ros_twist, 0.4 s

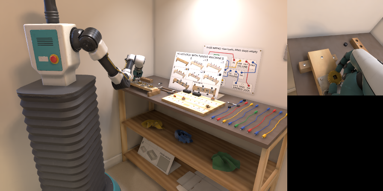R 572 -290 64, -3 25 -97, 100 7 -1, 15, tips 17 26 106, 17 66 108, 6 44 67, -10 42 60, -21 40 54. Base. Camera -979 -614 510, 93 15 -35, 15 -99 -2

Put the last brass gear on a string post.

twist: {linear: {x: 0.001, y: 0.000, z: -0.002}, angular: {x: 0.00, y: 0.00, z: 0.00}}
gripper: {position: 0.013}
thumb: {thumb_x: 0.000, thumb_y: 0.000, thumb_z: 0.000}
index: {index_x: 0.000, index_y: 0.000, index_z: 0.000}
middle: {middle_x: 0.000, middle_y: 0.000, middle_z: 0.000}
ring: {ring_x: 0.000, ring_y: 0.000, ring_z: 0.000}
little: {little_x: 0.000, little_y: 0.000, little_z: 0.000}
cmd_vel: {linear: {x: 0.000, y: 0.000}, angular: {z: 0.000}}
